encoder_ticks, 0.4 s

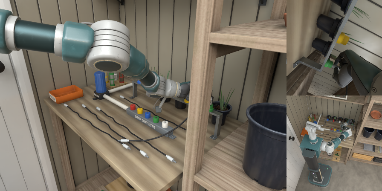R joints 79 30 -123 58 5 -60 47, 751 -363 130, 30 -92 -25, 95 30 2, 0, tips 12 41 104, 18 61 108, 6 45 63, -10 43 56, -22 42 51. Torso joints 749. Base. Camera 112 -748 480, 57 71 -41, 78 -63 -2
2952,2384,645,2711,2102,1360,2580,0,12,41,104,18,61,108,6,45,63,-10,43,56,-22,42,51,749,0,0,2048

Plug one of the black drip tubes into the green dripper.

2962,2382,650,2717,2120,1362,2548,0,12,39,104,17,62,108,6,45,63,-11,43,56,-21,41,51,748,0,0,2047
